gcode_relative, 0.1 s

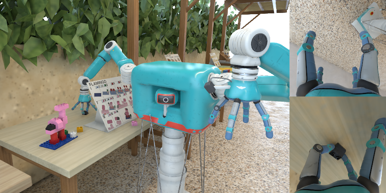R 117 -636 18, 0 0 -100, 90 44 0, 29, tips 0 -20 124, 96 0 109, 0 22 124, -96 0 108. L 403 431 273, 0 0 -100, 0 -100 0, 126, tips 0 73 123, 73 0 123, 0 -73 123, -73 0 123. Base. Camera 974 574 482, -76 -61 -24, -63 78 1

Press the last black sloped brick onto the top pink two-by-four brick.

T1 G91 G1 X0.1 Y0.0 Z10.2 A0.0 B0.0 C0.0 S12.1
T1 M100 (thumb) 0.0 4.1 -2.0
T1 M100 (index) -3.0 0.0 3.0
T1 M100 (middle) 0.0 -5.0 -2.9
T1 M100 (ring) 3.0 0.0 2.0
